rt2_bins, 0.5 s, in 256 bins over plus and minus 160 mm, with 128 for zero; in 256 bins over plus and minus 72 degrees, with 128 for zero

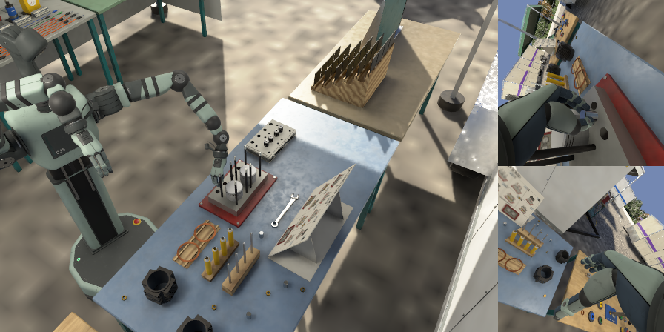R 475 9 556, 0 0 -100, 100 0 0, 81, tips 13 -10 103, 18 89 104, 3 90 105, -11 90 102. L 456 451 91, 20 6 -98, -49 87 -5, 12, tips 13 -28 104, 20 -51 105, 6 -53 105, -8 -34 52. Base. Camera 1397 -194 1428, -51 44 -74, 67 74 -1

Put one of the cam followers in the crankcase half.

0 128 128 128 128 128 128 0 128 128 128 128 128 128 128 128 128 128 128 128 128 128 136 128 128 128 255 128 128 128 128 128 128 128 128 128 128 128 125 128 128 128
